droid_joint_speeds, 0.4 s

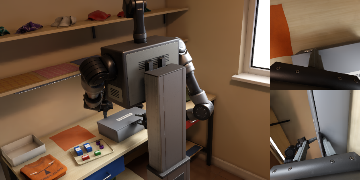R joints -32 9 -20 99 15 16 93, 358 -194 907, 98 12 -14, -14 -2 -99, 48. L joints 41 -14 -41 44 -29 -67 51, 589 -72 892, 24 -8 -97, -34 -94 -1, 0. Torso joints 938. Base. Camera -893 794 1746, 73 -57 -36, -64 -77 -7

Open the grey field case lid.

[0.00, 0.01, 0.00, 0.04, 0.00, -0.05, 0.00, 0.58, 0.03, -0.02, 0.00, -0.07, 0.02, 0.04, -0.02, 1.00, 0.000, 0.000, 0.000, 0.000]
